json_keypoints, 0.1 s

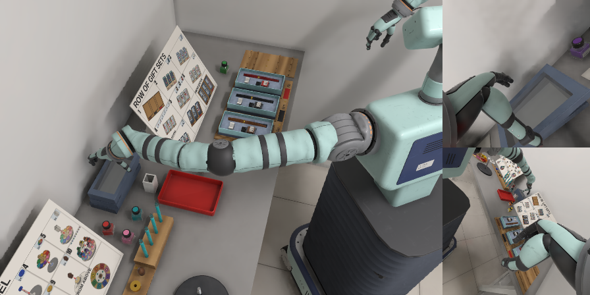R 358 -77 328, 0 0 -100, 9 100 0, 23, tips 12 15 105, 13 64 106, 5 36 62. L 359 822 101, 0 0 -100, -60 -80 0, 81, tips 13 20 98, 18 -98 98, 4 -99 100. Base. Camera -441 742 1142, 57 -21 -79, -35 -94 0
{"right": {"points": [358.1, -77.1, 448.3, 356.1, -98.2, 328.3, 359.7, -55.7, 328.3], "thumb": [12.4, 14.8, 104.7], "index": [12.6, 63.9, 105.6], "middle": [5.4, 36.4, 62.3]}, "left": {"points": [359.4, 821.8, 221.4, 329.0, 781.2, 101.5, 389.1, 861.9, 101.2], "thumb": [13.1, 20.1, 97.8], "index": [17.8, -98.4, 98.1], "middle": [3.5, -99.2, 99.7]}, "base": [0.0, 0.0, 0.000]}

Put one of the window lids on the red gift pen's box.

{"right": {"points": [358.5, -77.4, 448.2, 356.3, -98.5, 328.1, 359.9, -55.9, 328.2], "thumb": [13.1, 14.0, 104.8], "index": [13.1, 64.4, 105.6], "middle": [5.4, 36.5, 61.6]}, "left": {"points": [360.4, 820.8, 220.9, 330.1, 780.1, 101.1, 390.2, 860.8, 100.7], "thumb": [13.1, 20.3, 97.7], "index": [17.1, -98.5, 98.5], "middle": [3.5, -99.5, 99.4]}, "base": [-0.1, 0.0, 0.000]}
